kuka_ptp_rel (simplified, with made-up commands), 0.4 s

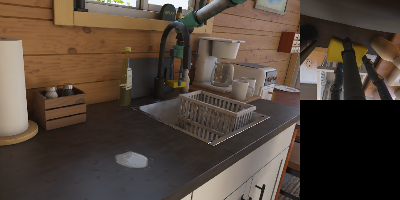R joints 48 44 20 55 0 62 -58, 649 -694 232, 0 -1 -100, 17 -99 1, 61. Torso joints 157. Camera 789 621 524, 0 -95 -30, -100 -3 8

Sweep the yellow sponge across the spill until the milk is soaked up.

GRIP(60.4)
